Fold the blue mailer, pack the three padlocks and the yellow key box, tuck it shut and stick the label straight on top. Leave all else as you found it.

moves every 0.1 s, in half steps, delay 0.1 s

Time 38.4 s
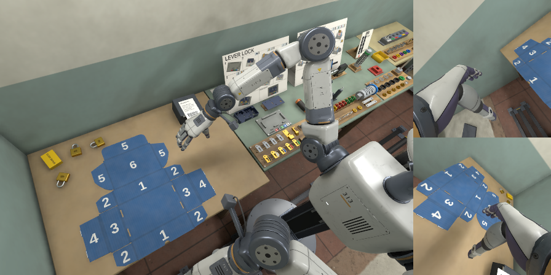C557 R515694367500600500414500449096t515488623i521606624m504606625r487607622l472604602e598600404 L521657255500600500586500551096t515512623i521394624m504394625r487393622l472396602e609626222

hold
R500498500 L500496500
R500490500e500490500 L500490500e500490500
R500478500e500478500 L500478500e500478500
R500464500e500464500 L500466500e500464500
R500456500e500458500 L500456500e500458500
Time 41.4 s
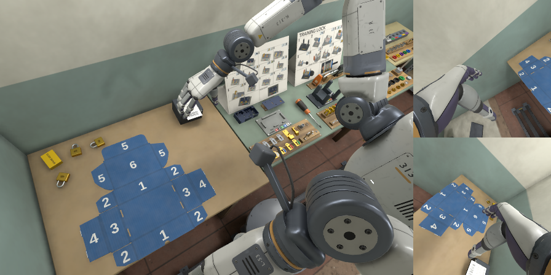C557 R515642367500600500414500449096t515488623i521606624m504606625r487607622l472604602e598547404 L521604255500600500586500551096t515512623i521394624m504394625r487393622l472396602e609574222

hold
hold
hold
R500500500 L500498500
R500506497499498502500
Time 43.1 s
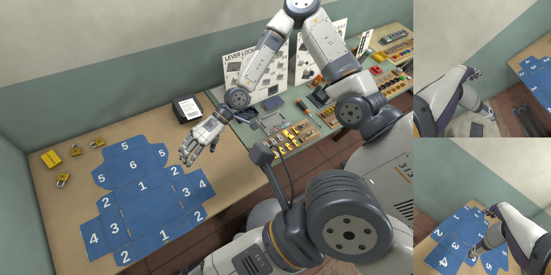C557 R520672331482592466429464440096t515488623i521606624m504606625r487607622l472604602e580588421 L521604255500600500586500551096t515512623i521394624m504394625r487393622l472396602e609573222

R538548412486500511500e473628504
R539542416490502510500
R540536422492502507500
R543530427495502503500
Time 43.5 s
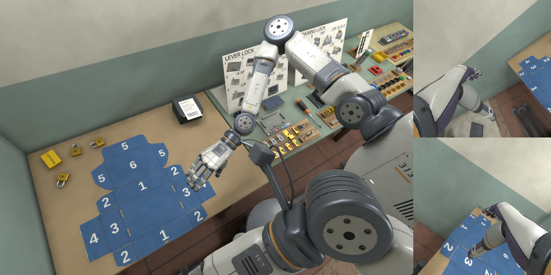C557 R528680314477589460430456443096t515488623i521606624m504606625r487607622l472604602e576612421 L521604255500600500586500551096t515512623i521394624m504394625r487393622l472396602e609573222

R542524436
R538518446499500502500
R532514457
R528510466
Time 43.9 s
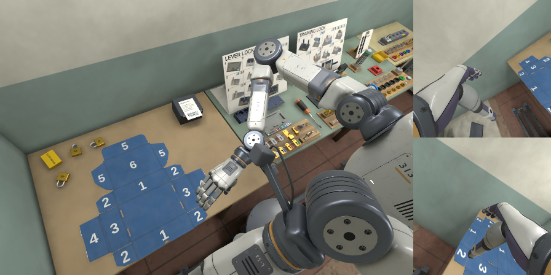C557 R535684304476588459431455444096t515488623i521606624m504606625r487607622l472604602e574628417 L521604255500600500586500551096t515512623i521394624m504394625r487393622l472396602e609573222

R520506475
R511504486
hold
R501500498
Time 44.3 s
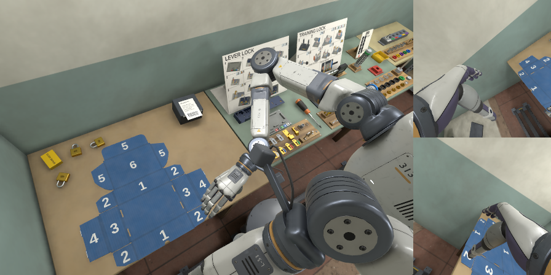C557 R537685301476588459431455444096t515488623i521606624m504606625r487607622l472604602e574633415 L521604255500600500586500551096t515512623i521394624m504394625r487393622l472396602e609573222

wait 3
B501500498
B503500492
B506500485
B509500477
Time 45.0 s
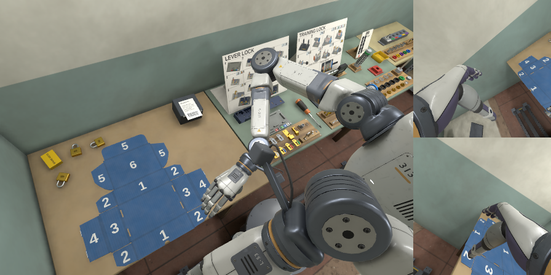C557 R537684303475588460430455445096t515488623i521606624m504606625r487607622l472604602e575633417 L519604257500600500587500550096t515512623i521394624m504394625r487393622l472396602e606573222

B512500469
B515501461
B518502454
B522502448
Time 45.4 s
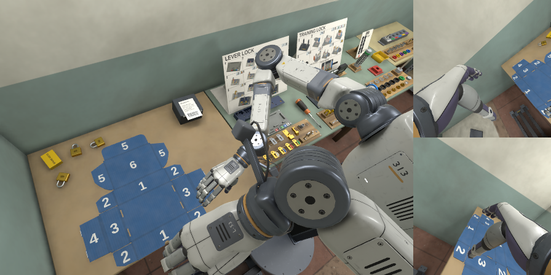C557 R531684315471588463424455453096t515488623i521606624m504606625r487607622l472604602e582633423 L508604271500600500592500539096t515512623i521394624m504394625r487393622l472396602e592573226

B525503442
B527505437
B529506431
B532508426
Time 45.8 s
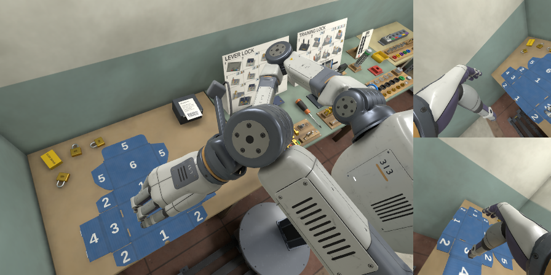C557 R525684330465588468418455466096t515488623i521606624m504606625r487607622l472604602e595633429 L496604291500600500597500525096t515512623i521394624m504394625r487393622l472396602e569573234

B534512422
B535514420
B536516417
B535519417
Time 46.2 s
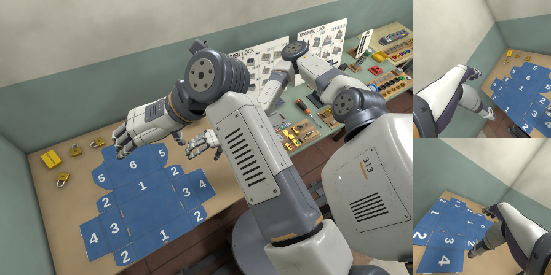C557 R522684353458588478412455488096t515488623i521606624m504606625r487607622l472604602e613633431 L483604323500600500600500499096t515512623i521394624m504394625r487393622l472396602e542573247

B534522414
B533524414
B532525415
B530527416
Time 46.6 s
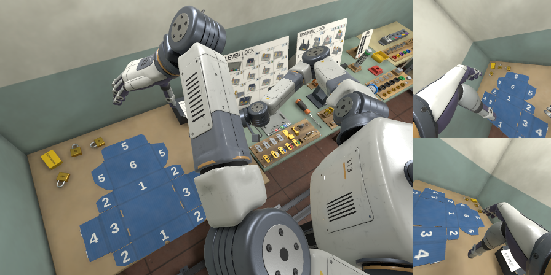C557 R526684371454588489411455511096t515488623i521606624m504606625r487607622l472604602e634633423 L481604351500600500596500473096t515512623i521394624m504394625r487393622l472396602e518573264

B526528418
B523528421
B520527425
B517526429
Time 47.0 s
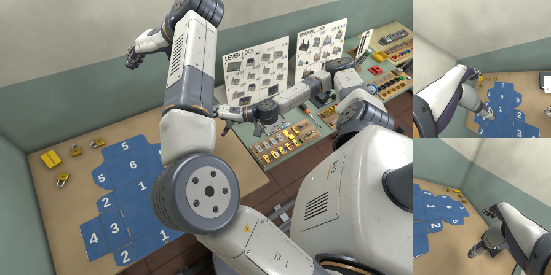C557 R534684382453588499416455529096t515488623i521606624m504606625r487607622l472604602e653633409 L486604372500600500589500454096t515512623i521394624m504394625r487393622l472396602e503573281

B515525433
B512524438
B509521445
B508518451
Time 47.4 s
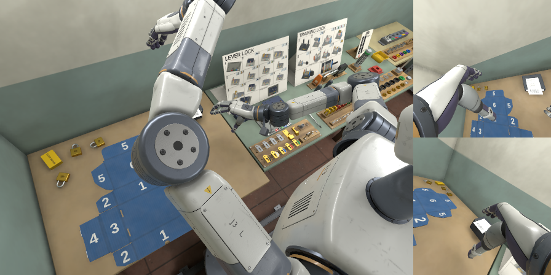C557 R545685389453588508423455545096t515488623i521606624m504606625r487607622l472604602e667633392 L496604388500600500578500437096t515512623i521394624m504394625r487393622l472396602e496573294

B506516457
B504514464
B503511471
B502507479
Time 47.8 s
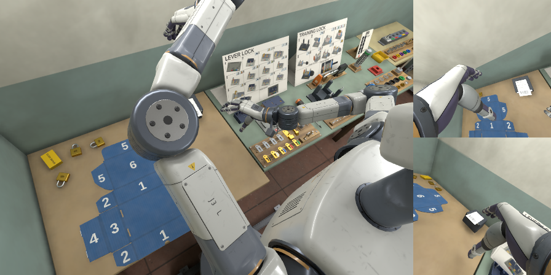C557 R554684391455588514429455554096t515488623i521606624m504606625r487607622l472604602e674633381 L506604396500600500570500429096t515512623i521394624m504394625r487393622l472396602e494573303

B501504487
hold
R502500501
hold
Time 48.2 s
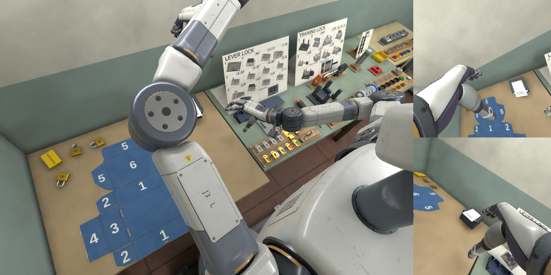C557 R557684391455588515431455556096t515488623i521606624m504606625r487607622l472604602e676633378 L508604398500600500568500426096t515512623i521394624m504394625r487393622l472396602e494573304

hold
hold
hold
L506506502501502496500
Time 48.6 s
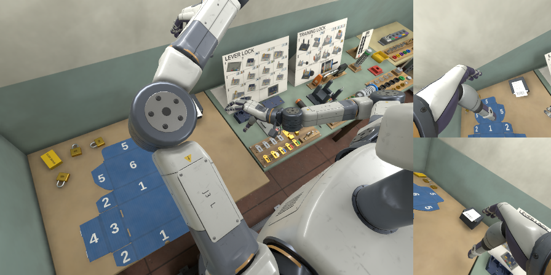C557 R557684391455588515431455556096t515488623i521606624m504606625r487607622l472604602e676633378 L508604398500600500568500426096t515512623i521394624m504394625r487393622l472396602e493573304

L515516504502504488500
L523528506502506478500
L532536508502506468500
L542542508506508458500
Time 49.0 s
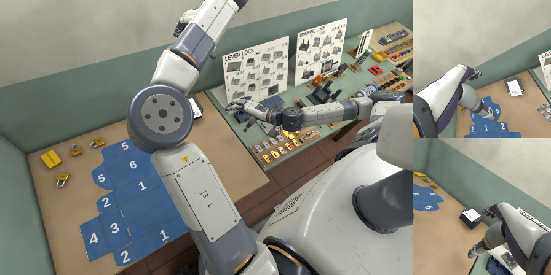C557 R557684391455588515431455556096t515488623i521606624m504606625r487607622l472604602e676633378 L512608399510600501565494424096t515512623i521394624m504394625r487393622l472396602e491578305

L553544507506508448500e468546495
L563542505506508438500
L567534503507506431500
L570526500507502421500e460582489
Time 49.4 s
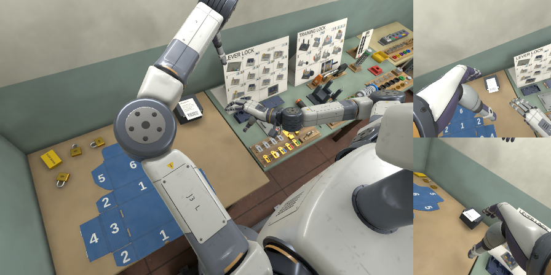C557 R557684391455588516431455556096t515488623i521606624m504606625r487607622l472604602e676633378 L524616400545589503555475421096t515512623i521394624m504394625r487393622l472396602e484589304

L565510496508498414500e460590483
L555494493507494405500e459600475
L537478489505490399500e461604469
L513464487504484393500e465612461
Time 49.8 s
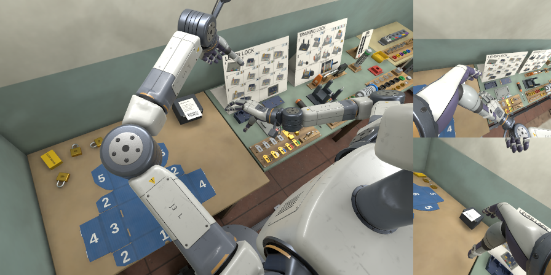C557 R557684391455588515431455556096t515488623i521606624m504606625r487607622l472604602e676633379 L538615400587548508534452419096t515512623i521394624m504394625r487393622l472396602e477607299

L483452486501480390500e471620451
L450450485498474385500e477624443
L416454483495472383500e483620435
L383466480492468383500e491618426
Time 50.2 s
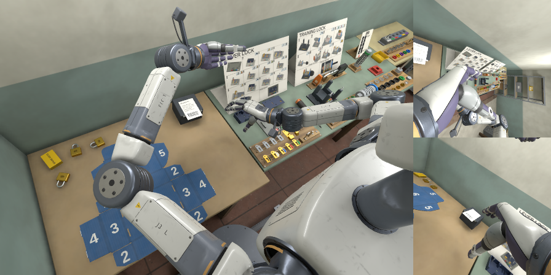C557 R557684391455588515431455556096t515488623i521606624m504606625r487607622l472604602e676633378 L531602397591467525499437423096t515512623i521394624m504394625r487393622l472396602e472630289

L354484474488466385500e497614418
L333508465485464385500e505608411
L316534454484462387500e511602404
L311560445483462391500e518592401
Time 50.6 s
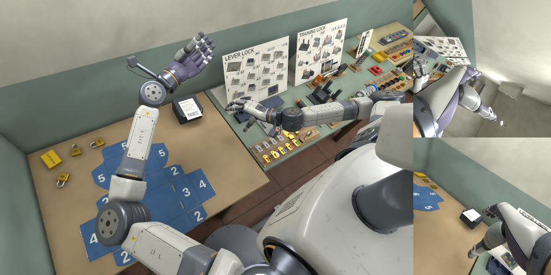C557 R557684391455588515431455556096t515488623i521606624m504606625r487607622l472604602e676633378 L503599393543422545472441424096t515512623i521394624m504394625r487393622l472396602e472651272

L315586433482462395500
L328606423480464401500
L341620413479464406500
L361628405481466412500
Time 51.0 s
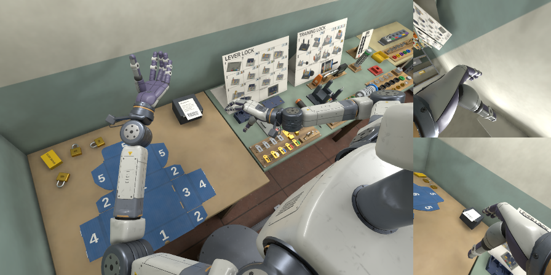C557 R557684391455588515431455556096t515488623i521606624m504606625r487607622l472604602e676633378 L461620378466427559454459421096t515512623i521394624m504394625r487393622l472396602e476665251

L381634399481466418500e534542404
L407632399481468425500e533532411
L428626401480472432500e530522419
L444616404482474439500
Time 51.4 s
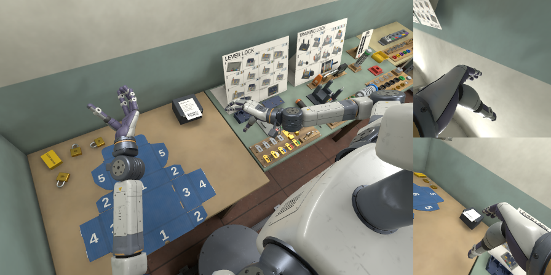C557 R557684391455588515431455556096t515488623i521606624m504606625r487607622l472604602e676633378 L439647358424465554453472416096t515512623i521394624m504394625r487393622l472396602e482671233

L459602410484476446500
L473590419486478453500
L484576428486482460500e520502449
L491564438488486467500
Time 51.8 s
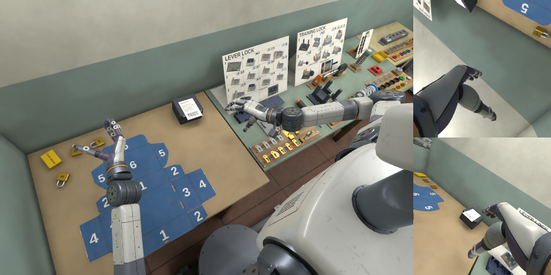C557 R557684391455588515431455556096t515488623i521606624m504606625r487607622l472604602e676633378 L432667340410497544458478412096t515512623i521394624m504394625r487393622l472396602e486672221

L495548452490488474500
L498536465494490482500
L498522477496494489500
L499510489
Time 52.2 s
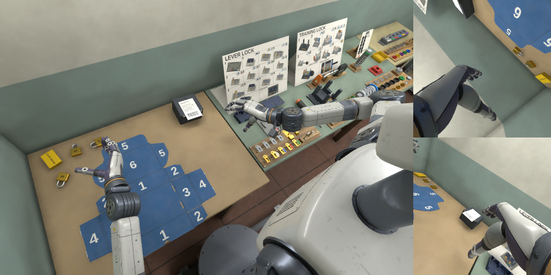C557 R557684391455588515431455556096t515488623i521606624m504606625r487607622l472604602e676633378 L431675332408512538460480410096t515512623i521394624m504394625r487393622l472396602e488672215

hold
hold
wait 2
Li499500500m500510500r500504501
Li497500500m500534493r500524499l501512505
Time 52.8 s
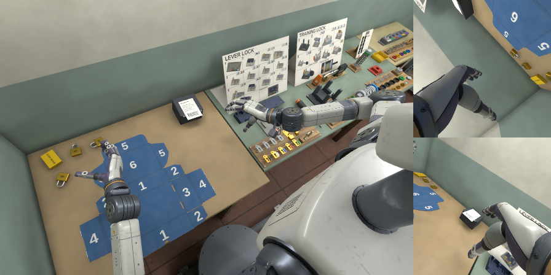C557 R557684391455588515431455556096t515488623i521606624m504606625r487607622l472604602e676633378 L431676332408513538461480410096t515512623i521394624m504396625r487394622l472396602e488671215

Li495500500m501555471r501558481l505543504
Li495500500m502548457r502559455l507562480
Lm502526462r503536451l505549456
Lm501507480l503521459
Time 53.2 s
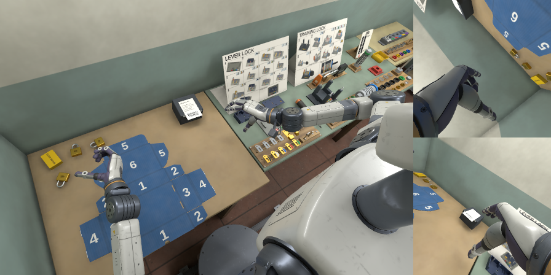C557 R557684391455588515431455556096t515488623i521606624m504606625r487607622l472604602e676633378 L431676332408513538461480410072t515512623i515395624m506455584r490460581l478460584e488671215

Lm500502493
Lm500500495l500499492
Lr500500498
Rm500498500 Lr500500498l500499497
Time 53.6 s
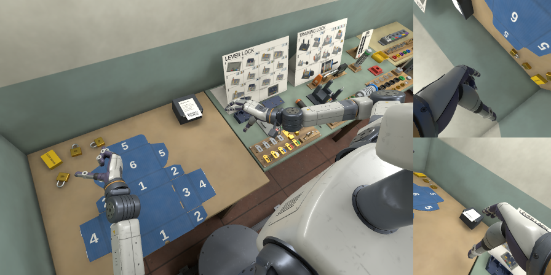C557 R557684391455588515431455556096t515488623i521606624m504606625r487607622l472604602e676633378 L431676332408513538460480410072t515512623i515395624m506456575r490460570l479462561e488671215

Ri498500500m500481499r500489501l500498501 Lr500500498
Ri496500500m500456485r500458494l502476507 Lr500500498
Ri495500500m502445462r502437467l506446496 Lr500500498
Rm502460457r503450448l507439468
